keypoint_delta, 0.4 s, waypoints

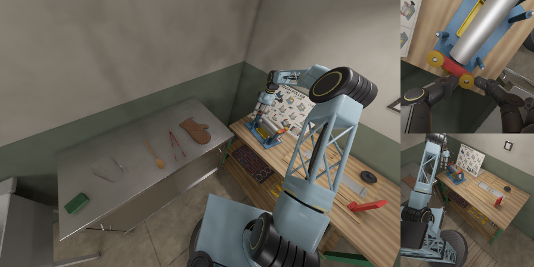R 475 713 776, 0 100 0, -52 0 -86, 26, tips 0 -28 176, 30 124 157, 0 22 178, -30 120 161. Base. Head 17 52. Camera 1768, 1 79 61, 100 -1 0

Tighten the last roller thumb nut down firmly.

R500500502502501470496501530t500511497i500489509m500486495r500492506 B500500500 E499500
